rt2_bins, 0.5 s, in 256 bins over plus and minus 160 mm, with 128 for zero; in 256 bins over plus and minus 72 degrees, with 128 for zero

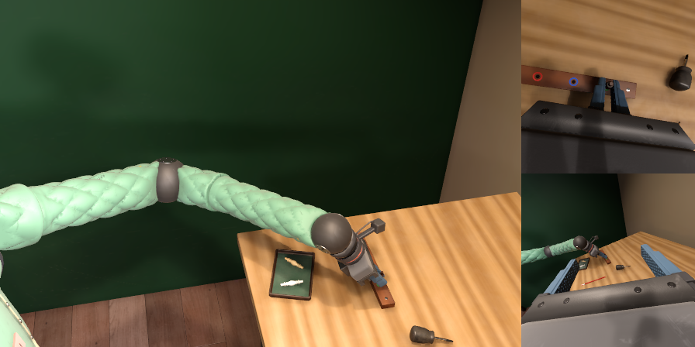R 802 -426 1107, 47 88 -7, 88 -47 -4, 110. L 937 18 840, 59 -13 -80, -22 -98 0, 12. Camera 322 -839 1981, 27 73 -63, 93 -36 -1

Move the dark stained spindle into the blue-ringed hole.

0 128 128 128 128 128 128 0 127 131 143 128 128 128 254
